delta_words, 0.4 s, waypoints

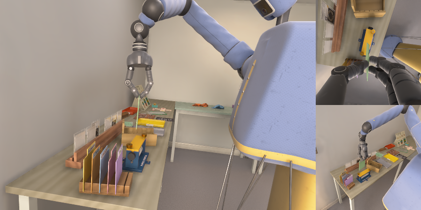R -72 90 779, 7 100 -3, 99 -7 7, 0, tips 0 -10 176, 15 10 177, -15 10 178. Camera 428, 2 17 99, 100 -9 0

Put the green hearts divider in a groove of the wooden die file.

R right 5 away 150 tipnear 1 ccw 3t500511495i500492497m500492497
